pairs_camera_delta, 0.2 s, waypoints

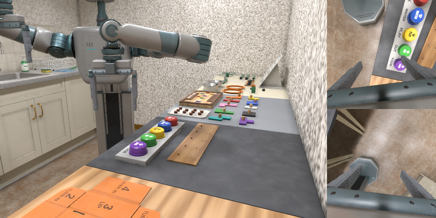R -601 -196 958, 0 96 27, -100 0 0, 128. L -173 -8 867, 0 96 27, 100 0 -2, 128. Base. Camera 387, 0 -96 -27

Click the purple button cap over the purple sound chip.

done
